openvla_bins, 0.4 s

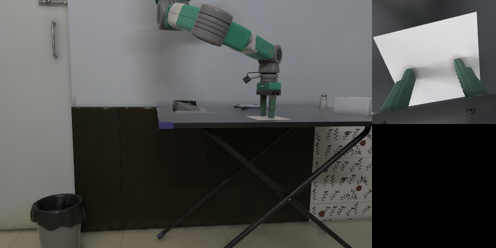R 315 -39 1137, -1 99 13, -20 -13 97, 59. Base. Camera 874, 1 -99 -13

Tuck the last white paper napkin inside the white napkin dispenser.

128 131 128 128 128 128 126 128 128 128
